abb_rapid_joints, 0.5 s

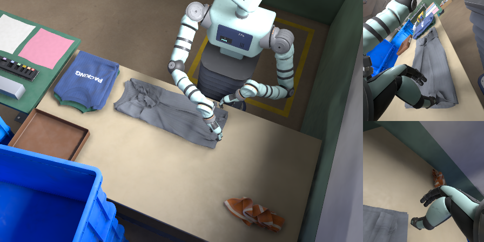R joints 62 13 -50 71 74 -71 16, 525 87 922, 0 0 -100, 50 87 0, 39, tips 13 13 104, 18 65 105, 3 65 105. L joints 15 27 -27 133 75 -106 26, 327 87 923, 0 0 -100, -50 87 0, 40, tips 13 -13 104, 18 -66 106, 4 -65 106. Torso joints 304. Base. Camera 1418 168 2671, -45 -14 -88, -38 93 5
T_ROB_R: MoveAbsJ [61.6,12.7,-49.9,70.6,73.9,-71.1,15.9], vmax, fine, tool0;
T_ROB_R: g_MoveTo 39.5;
T_ROB_R: Set_thumb [12.9,13.4,104.2];
T_ROB_R: Set_index [17.6,65.4,104.9];
T_ROB_R: Set_middle [3.2,65.4,104.9];
T_ROB_L: MoveAbsJ [14.8,27.5,-26.8,133.0,74.7,-105.6,26.3], vmax, fine, tool0;
T_ROB_L: g_MoveTo 39.7;
T_ROB_L: Set_thumb [12.9,-13.3,104.4];
T_ROB_L: Set_index [17.7,-65.7,105.5];
T_ROB_L: Set_middle [3.6,-65.5,105.6];
Set_torso [304.3];
Set_base [0.0,0.0,0.0];

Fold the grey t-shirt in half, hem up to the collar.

T_ROB_R: MoveAbsJ [59.0,9.0,-50.3,59.5,76.6,-63.4,-2.8], vmax, fine, tool0;
T_ROB_R: g_MoveTo 38.1;
T_ROB_R: Set_thumb [13.0,13.6,104.2];
T_ROB_R: Set_index [17.5,63.9,104.9];
T_ROB_R: Set_middle [3.2,64.5,104.9];
T_ROB_L: MoveAbsJ [9.8,25.9,-28.1,124.8,70.5,-95.5,7.6], vmax, fine, tool0;
T_ROB_L: g_MoveTo 37.9;
T_ROB_L: Set_thumb [13.0,-13.4,104.4];
T_ROB_L: Set_index [17.7,-64.7,105.5];
T_ROB_L: Set_middle [3.7,-64.5,105.5];
Set_base [0.0,-0.2,0.0];
